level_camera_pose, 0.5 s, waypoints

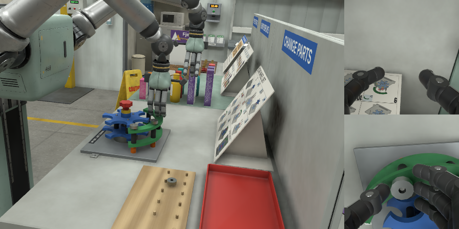R -26 375 1088, 0 100 0, -16 0 -99, 27, tips 0 -23 145, 23 21 147, 0 21 147, -23 22 146. L 107 281 1348, 0 100 -1, 16 1 99, 41, tips 0 30 145, 23 -102 129, 0 -28 146, -23 -100 131. Base. Camera 495, 2 34 94, 100 -6 0
R494594522500600500484500401027t500500500i500500500m500500500r500500500 L527570587500600499516501599041t500500500i500500500m500500500r500500500 B500500500

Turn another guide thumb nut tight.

R493594522500600500539501408009t500509497i500496499m500494498r500496500 Li500501500r500497497
